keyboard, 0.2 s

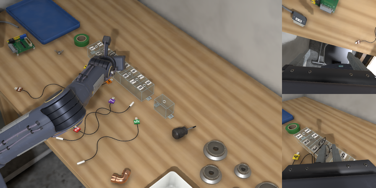R -75 1122 1249, 19 53 83, 98 -14 -14, 16. L -554 1040 1237, 0 100 0, 79 0 -61, 110. Camera 1191, 1 72 69, 100 -2 0

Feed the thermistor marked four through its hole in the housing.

-
